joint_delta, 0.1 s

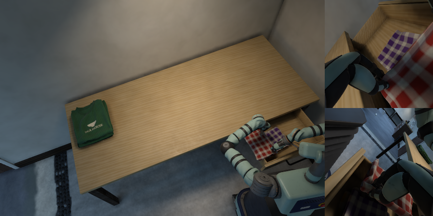R joints 78 57 -78 129 90 -48 4, 356 -26 788, 0 6 -100, -10 99 6, 0, tips 11 24 104, 17 35 103, 4 36 104. L joints 74 35 -57 93 99 -77 5, 516 -12 788, -1 7 -100, -14 99 8, 1, tips 12 -25 104, 18 -38 104, 4 -38 105. Torso joints 151. Base. Camera -93 690 2394, 51 0 -86, -16 -98 -9

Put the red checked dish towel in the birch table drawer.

R474530499493522521434500t505530487i497485491m501491495 L512461484460480501502499t504468486i497520489m501510495 B500500500
